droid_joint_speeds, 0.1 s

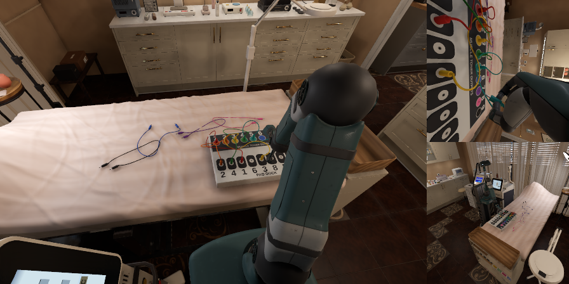R joints 27 24 132 -31 -59, 521 -255 164, 20 -68 -71, 96 29 0, 0, tips 18 37 106, 18 57 108, 6 45 62. Torso joints 620. Base. Head -12 49. Camera 16 156 798, 64 -14 -75, -21 -98 0

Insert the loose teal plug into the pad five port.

[0.33, 0.32, 0.17, -0.69, -0.18, 1.00, 0.000, 0.000, 0.000, 0.000, 0.000, 0.000, 0.000, 0.000, 0.000, 0.000, 0.000, 0.000, 0.00, 0.00, 0.00]
